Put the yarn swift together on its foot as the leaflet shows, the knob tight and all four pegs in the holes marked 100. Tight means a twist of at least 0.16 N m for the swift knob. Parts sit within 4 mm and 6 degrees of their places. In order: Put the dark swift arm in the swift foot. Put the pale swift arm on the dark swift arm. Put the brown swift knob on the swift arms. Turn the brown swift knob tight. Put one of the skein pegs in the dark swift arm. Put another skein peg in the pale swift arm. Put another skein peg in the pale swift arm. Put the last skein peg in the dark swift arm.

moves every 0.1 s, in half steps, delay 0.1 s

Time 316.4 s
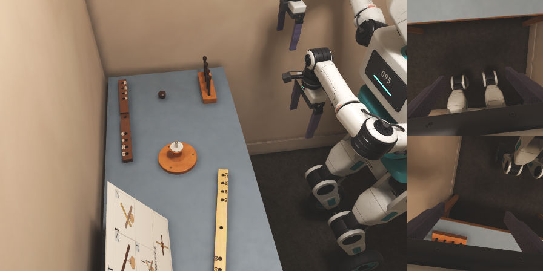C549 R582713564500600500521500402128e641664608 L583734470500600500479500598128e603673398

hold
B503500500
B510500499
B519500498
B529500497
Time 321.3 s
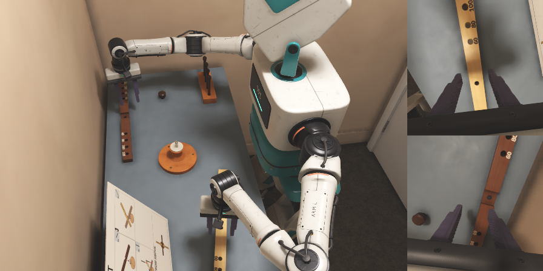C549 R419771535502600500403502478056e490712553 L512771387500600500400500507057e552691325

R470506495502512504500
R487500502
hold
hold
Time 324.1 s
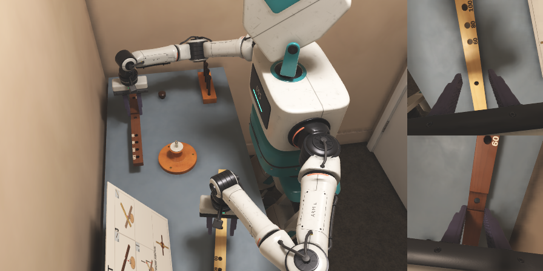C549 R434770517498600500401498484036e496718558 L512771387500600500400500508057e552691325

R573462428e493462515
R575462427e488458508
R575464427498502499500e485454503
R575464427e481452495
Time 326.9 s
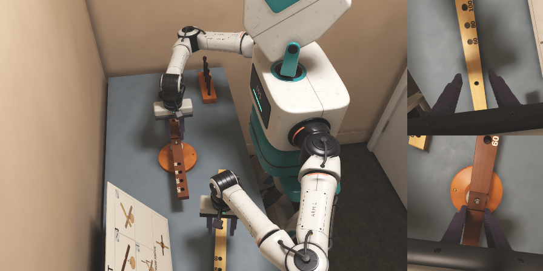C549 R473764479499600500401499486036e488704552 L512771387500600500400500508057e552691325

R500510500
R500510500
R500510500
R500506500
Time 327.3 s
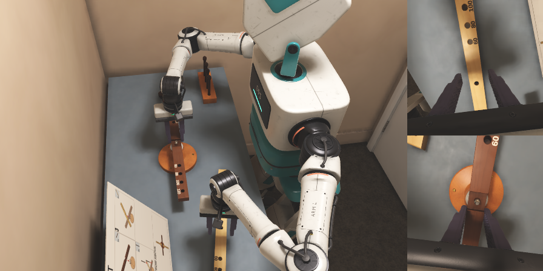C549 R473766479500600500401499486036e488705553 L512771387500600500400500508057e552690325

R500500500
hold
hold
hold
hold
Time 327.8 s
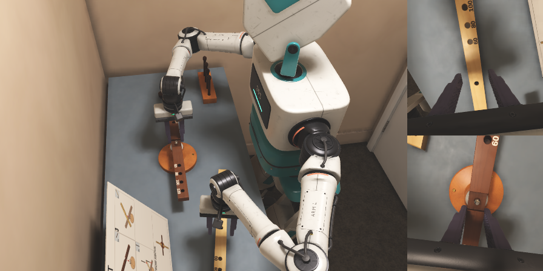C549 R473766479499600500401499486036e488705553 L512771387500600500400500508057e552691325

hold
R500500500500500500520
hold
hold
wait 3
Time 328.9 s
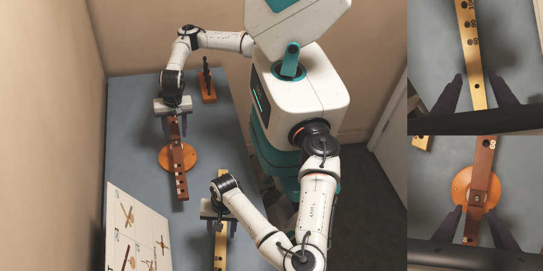C549 R473757481500600500401500483056e488701554 L513778387500600500400500508057e551693325

R482480577500476500500 L499536502
R478502591500472500500 L500530500500500500467
R477512598501470498500 L501518498
R477512598501470498500 L500508500
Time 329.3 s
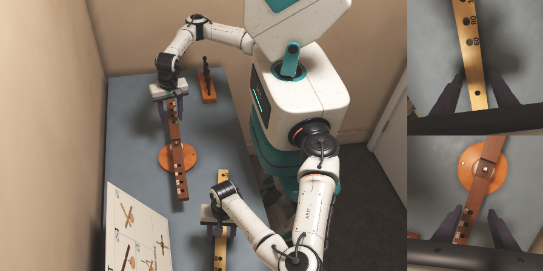C549 R468756500500600500407500464056e498699569 L513784387500600500400500508056e550695325

R477510598500470500500
R477510598500470500500
R477512598502472501500
R476512597502474501500
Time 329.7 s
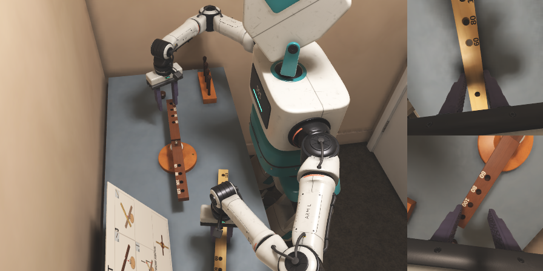C549 R463758522500600499417500444056e510697581 L512784387500600500400500508036e550695326

R476512600502474501500
R476512600500474500500
R477510598501474498500
R477514596503476500500
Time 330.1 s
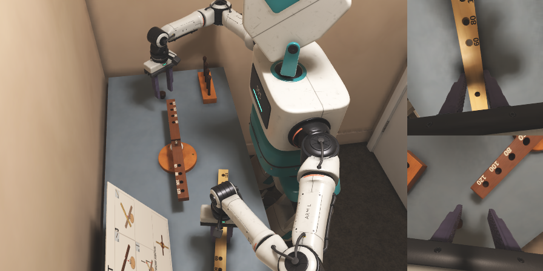C549 R458760544501600499430500429056e519695587 L512784387500600500400500508036e550695326

R479526590502474501500
R483540580502472501500
R487548549502476501500
R493544520502484501500
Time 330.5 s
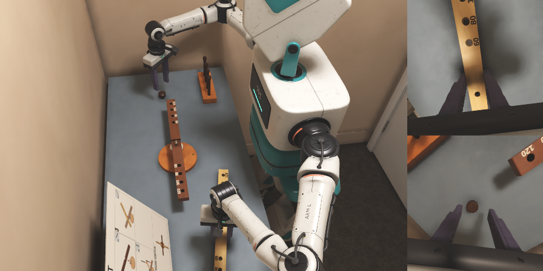C549 R454768560500600500444500417056e523696589 L512784387500600500400500508036e550695326

R499526504
R500508500
hold
hold
L500470500
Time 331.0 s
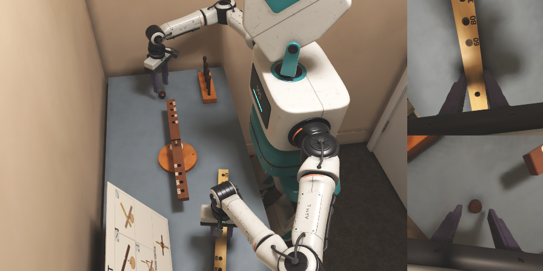C549 R454772561500600500447500415056e523696588 L512784387500600500400500508036e550695326

L500438500
L500414500
L499402504
Re500500500 L495404527e475462508
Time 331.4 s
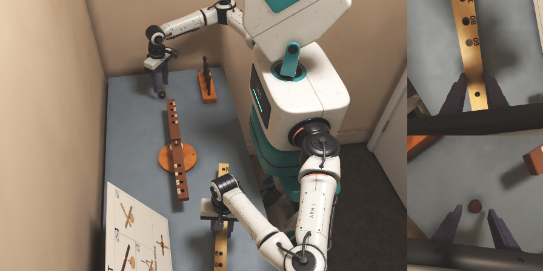C549 R454772561500600500447500415056e523696588 L512770387500600500400500508036e552690324

L492416553500502500500e439462522
R500502500 L485442579500504500500e407468542
Re500500500 L484468596501506498500e391474558
L482484605
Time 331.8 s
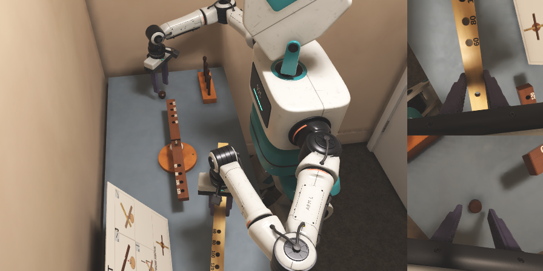C549 R454772561500600500447500415056e523697589 L510754401500600499400500509036e534683333

L478492607502504501500
L475500604502506501500
L469500602503506500500
L466500589503506500500
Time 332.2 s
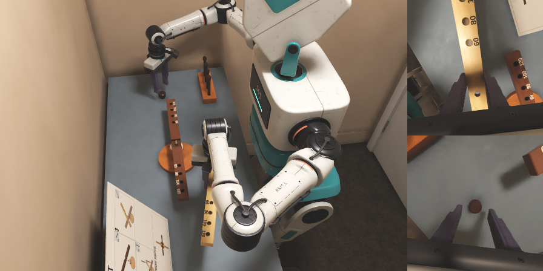C549 R454772561500600500447500415056e523696589 L505752424500600499401500513036e512681352

L467500574502510501500e456494565
L468500557503520503500
L471500544502532501500
L472500539502536501500
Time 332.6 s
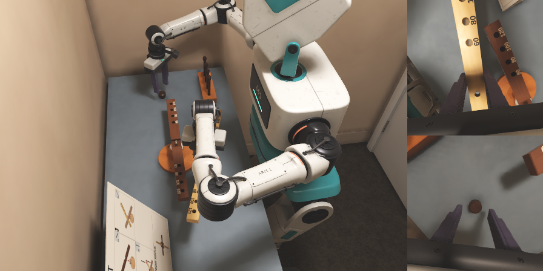C549 R454772561500600500447500415056e523696589 L498752439500600499403500525036e504681365

L472500539502536501500
L471500538502536501500
L469500537502538501500
L466500537502538501500
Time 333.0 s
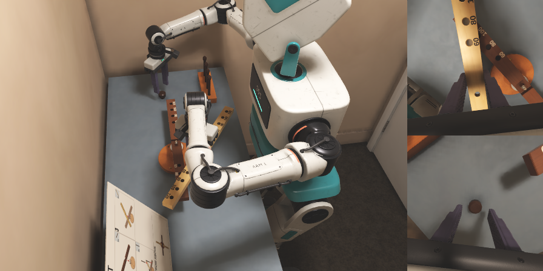C549 R454772561500600500447500415056e523696589 L492753447500600500414500552036e501682374

L466500537500536500500
L465498536500536500500
L463498534502536501500
L463500534502536501500
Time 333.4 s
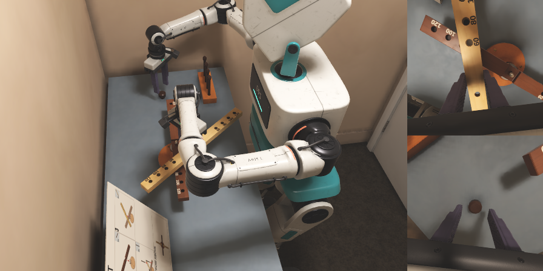C549 R454772561500600500447500415056e523696589 L484753455500600500433501574036e498683383

L463500534502536501500
L463500534500536500500
L463500534500536500500
L463500534502536501500
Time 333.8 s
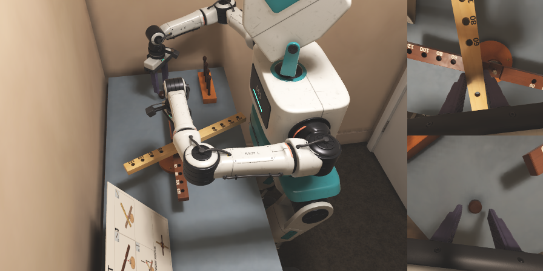C549 R454772561500600500447500415056e523696589 L476753463501600500456501590036e496684392

L463500532500538503500
L466502531502536501500
L471508528502532501500
L480524517502520501500
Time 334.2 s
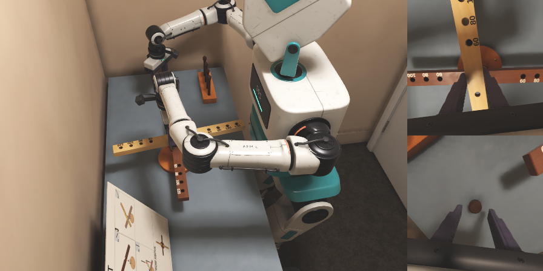C549 R454772561500600500447500415056e523696589 L469753470501600500481500598036e496685401

L492534506
L497524500
hold
L502500501
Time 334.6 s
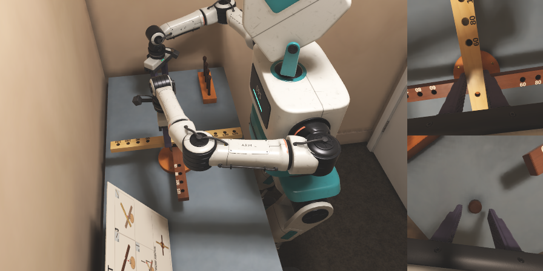C549 R454772561500600500447500415056e523696589 L467759471500600500487500599036e496688402

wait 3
L498502499
L496506499
L494508500
L494510500
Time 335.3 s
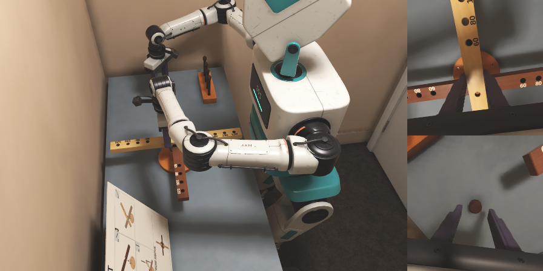C549 R454772561500600500447500415056e523696589 L466760471500600501487500599036e496688402

L496510499
L498510499
L500510500
L500510500
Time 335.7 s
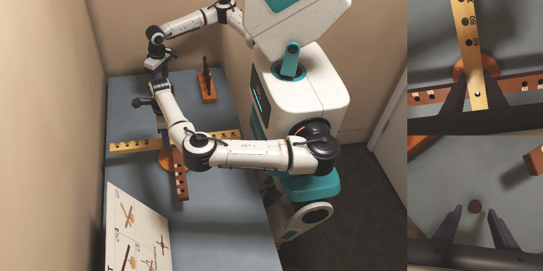C549 R454772561500600500447500415056e523696589 L465762471500600500487500599036e496690403

L500510500
L500510500
L500510500
L500510500
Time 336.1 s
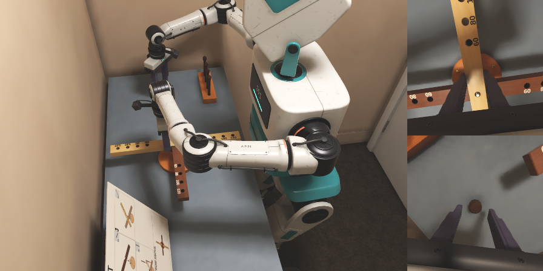C549 R454772561500600500447500415056e523696589 L465764471500600500487500599036e496691403

L500512500
L500510500
hold
L500500500
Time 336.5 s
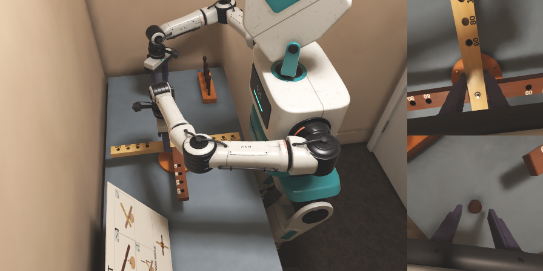C549 R454772561500600500447500415056e523696589 L465765471500600500487500599036e496691403

hold
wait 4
L500500500500500500521
hold
hold
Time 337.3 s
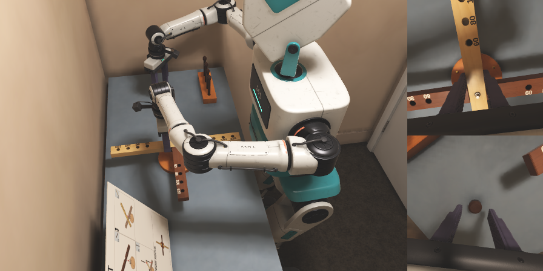C549 R454772561500600500447500415056e523696589 L465765471500600500487500599036e496691403

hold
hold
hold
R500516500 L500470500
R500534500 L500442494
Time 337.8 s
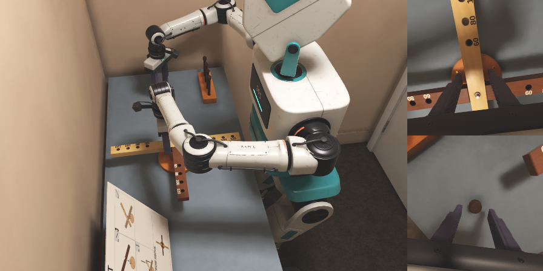C549 R454772561500600500447500415056e523696588 L466765471500600500487500599057e496690403

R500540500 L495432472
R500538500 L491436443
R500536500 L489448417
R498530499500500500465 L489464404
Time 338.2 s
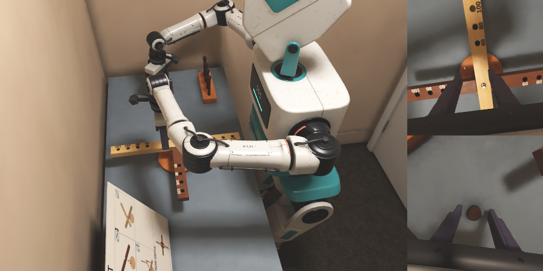C549 R454781561500600500447500415056e522698588 L464750463499600501487499599057e496683392

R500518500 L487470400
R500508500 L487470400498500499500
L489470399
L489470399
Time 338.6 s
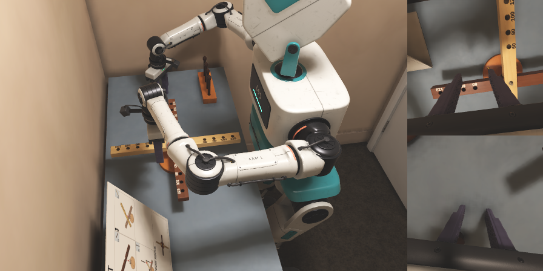C549 R454784561500600500447500415022e522699587 L461743441500600501487499599057e501680374

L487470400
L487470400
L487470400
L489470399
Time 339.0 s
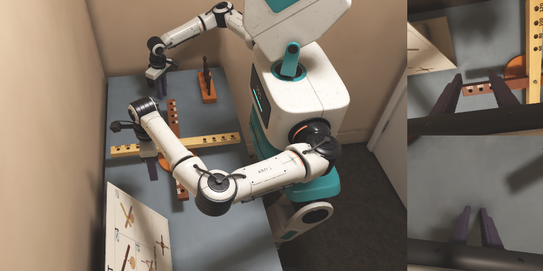C549 R454784561500600500447500415021e522699587 L459737419500600501487499599057e508678359

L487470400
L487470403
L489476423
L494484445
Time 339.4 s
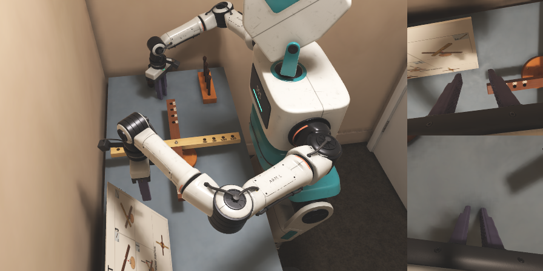C549 R454784561500600500447500415021e522699587 L456730397500600501487499599057e514677350

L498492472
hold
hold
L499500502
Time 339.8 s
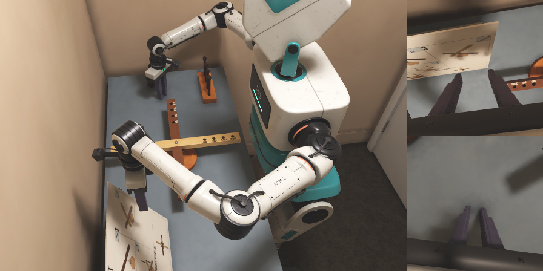C549 R454784561500600500447500415021e522699587 L456729392500600500487500599057e516676349

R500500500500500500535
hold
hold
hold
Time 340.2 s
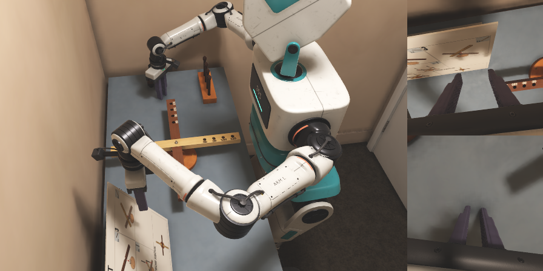C549 R454784561500600500447500415041e522699587 L455729392500600500487500599057e515676349

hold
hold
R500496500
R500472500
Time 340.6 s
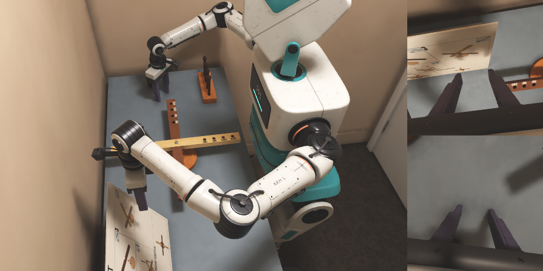C549 R454784561500600500447500415056e522699587 L455729392500600500487500599057e515676349

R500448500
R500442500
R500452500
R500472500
